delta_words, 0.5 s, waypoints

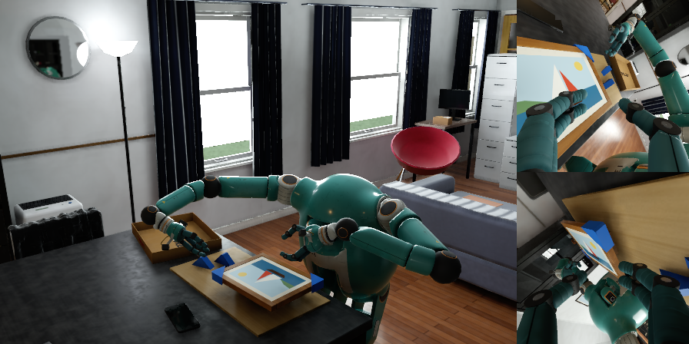R -209 727 1579, 84 44 -31, -12 72 68, 45, tips 0 -31 146, 12 30 147, -12 30 147. L 82 681 1491, -78 43 46, 1 -72 70, 45, tips 0 31 146, 12 -30 147, -12 -31 147. Base. Camera 1772, 0 27 96, 100 2 0

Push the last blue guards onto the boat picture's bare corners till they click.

R left 18 down 2 away 78 tipaway 31 cw 14 tipleft 1 open 1t500500500i500500500m500500500 L left 145 down 6 away 124 tipnear 32 cw 11 tipleft 4 open 1t500500500i500500500m500500500 B500500500
